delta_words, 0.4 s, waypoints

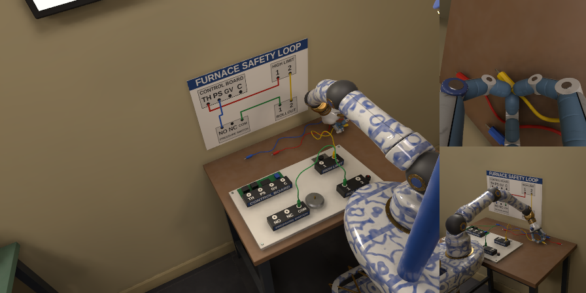R 412 934 1148, 58 80 14, -78 60 -18, 5, tips 0 -12 130, 9 4 132, -9 4 132. Base. Camera 947, -12 63 77, 98 19 0

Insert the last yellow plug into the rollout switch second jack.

R left 1 up 23 away 1 tipaway 0 close 5t500504499i491497495m508496495 B500500500
